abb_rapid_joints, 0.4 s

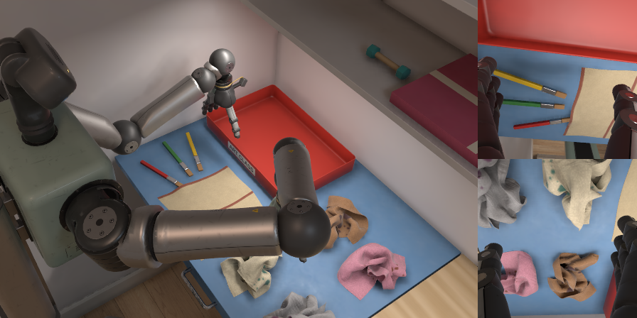R joints 108 45 -119 109 -70 6 62, 499 -256 177, 0 0 -100, 0 100 0, 126, tips 0 -75 145, 23 74 147, 0 74 147, -23 74 147. L joints 38 1 -2 77 5 -115 87, 650 230 146, 0 0 -100, 0 -100 0, 126, tips 0 76 145, 23 -74 147, 0 -74 147, -23 -74 147. Torso joints 801. Base. Camera -94 -851 1349, 41 55 -73, 80 -59 1
T_ROB_R: MoveAbsJ [107.6,45.3,-119.5,109.1,-70.2,6.2,61.8], vmax, fine, tool0;
T_ROB_R: g_MoveTo 126.1;
T_ROB_R: Set_thumb [0.0,-75.3,145.1];
T_ROB_R: Set_index [23.0,73.6,146.7];
T_ROB_R: Set_middle [0.0,73.6,146.7];
T_ROB_R: Set_ring [-23.0,73.6,146.7];
T_ROB_L: MoveAbsJ [37.6,0.6,-2.5,77.1,4.7,-114.6,87.3], vmax, fine, tool0;
T_ROB_L: g_MoveTo 126.1;
T_ROB_L: Set_thumb [0.0,75.7,144.9];
T_ROB_L: Set_index [23.0,-74.1,146.5];
T_ROB_L: Set_middle [0.0,-74.1,146.5];
T_ROB_L: Set_ring [-23.0,-74.1,146.5];
Set_torso [800.6];
Set_base [0.0,0.0,0.0];

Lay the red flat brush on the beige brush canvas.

T_ROB_R: MoveAbsJ [107.6,44.6,-119.2,109.2,-70.4,6.2,62.5], vmax, fine, tool0;
T_ROB_L: MoveAbsJ [37.5,0.8,-1.8,77.0,4.6,-114.4,86.8], vmax, fine, tool0;
Set_base [0.0,-81.1,-0.1];
